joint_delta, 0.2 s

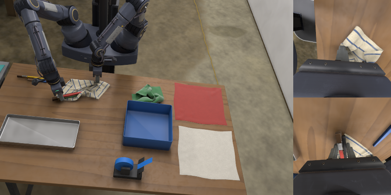R joints 12 49 23 84 -30 59 -91, 524 -148 23, -9 20 -98, -92 -40 0, 27. L joints -26 42 6 114 -34 40 -24, 368 19 15, 0 0 -100, 99 11 0, 0. Torso joints 415. Base. Camera 1624 181 1248, -68 7 -73, -3 99 12

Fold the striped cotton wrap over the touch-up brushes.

R522502499473500517468498 L501502500501501501500502 B500500500
